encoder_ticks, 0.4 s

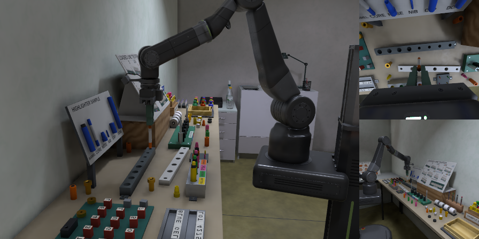R joints -32 34 81 0 64 17, 527 210 184, 0 0 -100, 25 -97 0, 9. Torso joints 443. Base. Camera 54 1136 437, 35 -91 -23, -93 -36 0
1689,2437,2969,2047,2781,2245,9,443,0,0,2048

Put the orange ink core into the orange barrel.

1639,2312,3126,2047,2754,2295,7,443,0,0,2048
